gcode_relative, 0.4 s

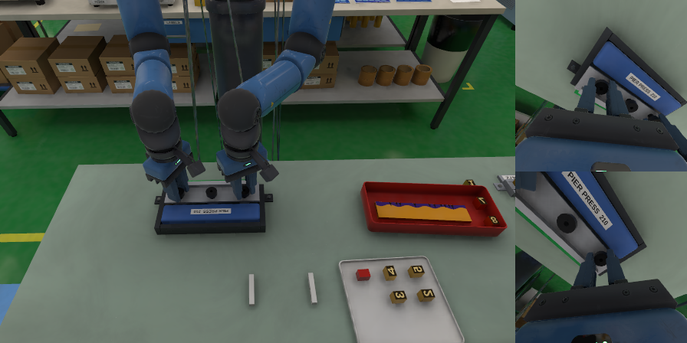R 435 -116 62, 0 0 -100, 89 -46 0, 23. L 431 34 62, 0 0 -100, 47 -88 0, 23. Base. Camera 889 68 631, -67 0 -74, 0 100 0

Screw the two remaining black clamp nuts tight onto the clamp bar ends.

T1 G91 G1 X-0.5 Y-0.8 Z-0.2 A0.0 B0.0 C-13.6 S33.0
T2 G91 G1 X-0.7 Y-0.6 Z-0.1 A0.0 B0.0 C-13.7 S38.0
